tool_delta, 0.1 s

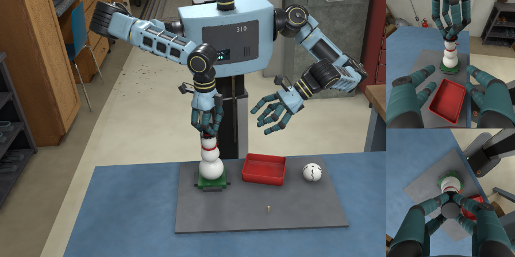R -11 651 985, 0 100 0, 58 0 81, 6, tips 19 -10 130, 19 11 129, -19 10 129, -19 -10 129. L 149 651 1005, -81 57 -10, -12 0 99, 55, tips 19 36 131, 19 -36 131, -19 -36 131, -19 36 131. Camera 863, -5 55 83, 100 8 0

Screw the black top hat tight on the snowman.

R500500499500500566494t499510496i500484492m501484492r501515492 L500500500500500500501t500500500i500500500r500500500
